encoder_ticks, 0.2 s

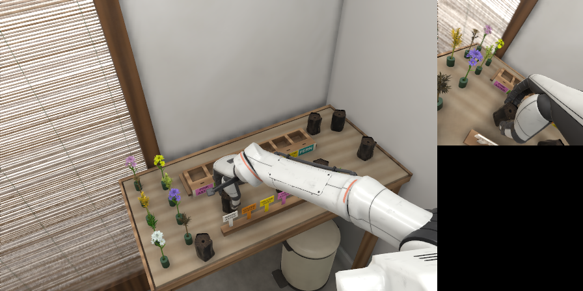R joints -20 -6 119 -28 38 19, 562 168 70, -1 0 -100, 100 7 -1, 42, tips 21 34 176, 34 97 178, 9 96 178, -14 59 81, -31 59 73. Torso joints 341. Base. Camera -79 356 918, 70 -19 -68, -33 -94 -8
1818,1982,3401,1735,2478,2260,42,21,34,176,34,97,178,9,96,178,-14,59,81,-31,59,73,341,0,0,2048

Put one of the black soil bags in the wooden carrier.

1819,1981,3400,1736,2479,2259,27,23,44,174,34,91,177,9,92,176,-14,60,80,-31,59,72,341,0,0,2048
